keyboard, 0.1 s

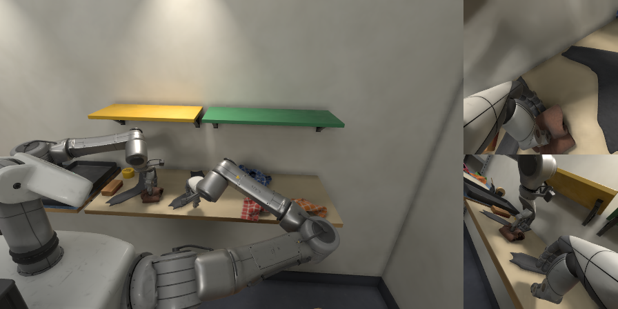R -145 559 771, -15 94 31, -42 -34 84, 31, tips 15 27 134, 24 74 135, 6 75 135, -11 75 131. L -341 583 878, 2 99 -10, 16 -10 -98, 36, tips 14 -24 134, 25 -77 136, 6 -76 135, -12 -77 131. Base. Camera 622, 1 42 91, 100 -2 0

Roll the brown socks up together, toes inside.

L> f1 x1
